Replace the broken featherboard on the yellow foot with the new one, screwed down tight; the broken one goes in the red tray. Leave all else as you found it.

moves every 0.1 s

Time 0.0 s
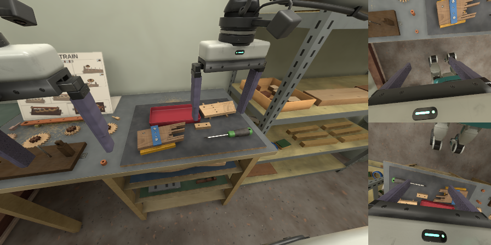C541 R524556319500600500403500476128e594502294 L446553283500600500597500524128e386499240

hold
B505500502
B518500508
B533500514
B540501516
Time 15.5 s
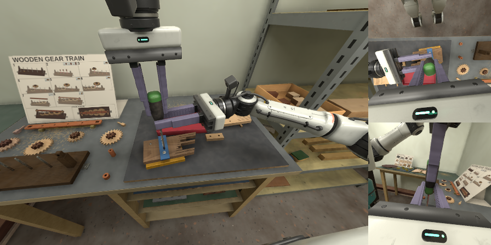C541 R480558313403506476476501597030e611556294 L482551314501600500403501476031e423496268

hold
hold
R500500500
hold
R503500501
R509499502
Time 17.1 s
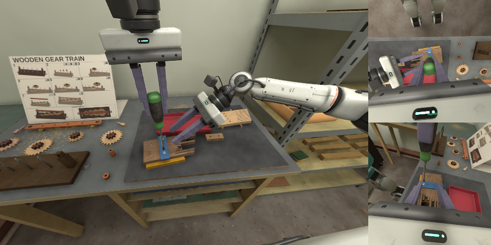C541 R489584322427565481475500597048e606540300 L482551314500600500403500476031e424496268

R501526507504500484500e482489512
R501523503502500492500e488496507
R501520500501500497482e497503502
R500513500
R500509500
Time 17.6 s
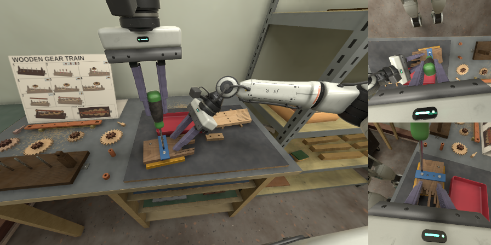C541 R490596324438577484475500597048e600538303 L482551314500600500403500476031e424496268

R500509500
R500510500
hold
hold
hold
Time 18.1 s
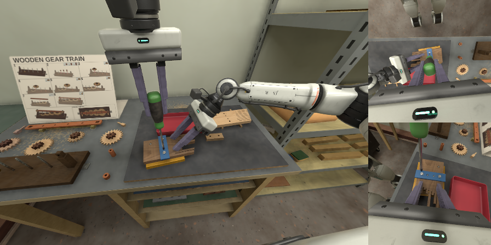C541 R490596325437576484475500597037e600539304 L482551314500600500403500476031e423496269

hold
hold
L500502501500508500500
L500504501500516500500
L499506501500519500500
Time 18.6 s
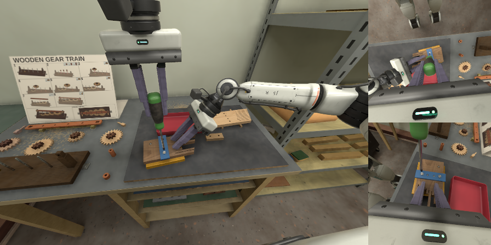C541 R490596325437576484475500597031e600539304 L482552314500600500401500488031e423498270

L499506501500519500500e498503502
L499504501500519500500e499502501
L499502501500517500500e499504502
L500502501499510500500
hold
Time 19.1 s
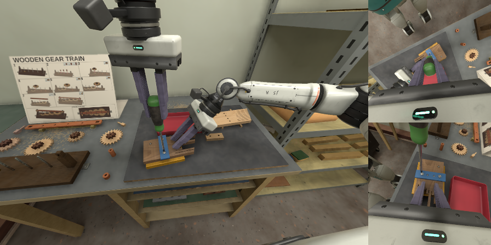C541 R490596325437576484475500597031e600539304 L482554314500600500402500519031e422500271

hold
L499500502500500500500
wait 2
L499500502
L499500503
hold
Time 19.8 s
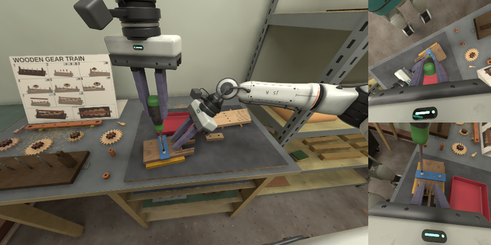C541 R490596325437576484475500597031e600539304 L482554314500600500402500520031e422500271

L500501502
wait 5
L499500502
hold
L500501502
hold
hold
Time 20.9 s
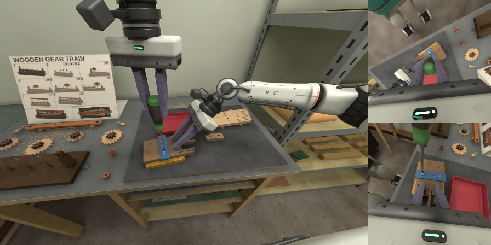C541 R490596325437576484475500597031e600539304 L482554315500600500402500520031e423500271

L500501501
L500503501
L500506501
L499507501
hold
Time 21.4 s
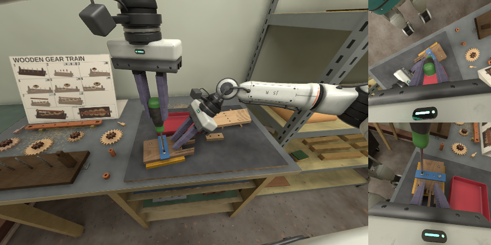C541 R490596325437576484475499597031e600539304 L482555315500600500402500520031e422501272

L500504502
hold
hold
L499504502500476500500e499494496
L499504502500451500500e501488493
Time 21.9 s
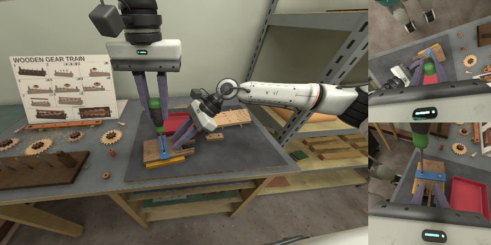C541 R490596325437576484475500597031e600539304 L482556315500600499400500494031e422500271

L500504501500442500500e502488492
L500503501501442500500e504488492
L500503502500442501500
L500503503500442500500e507487492
L500503502500442500500
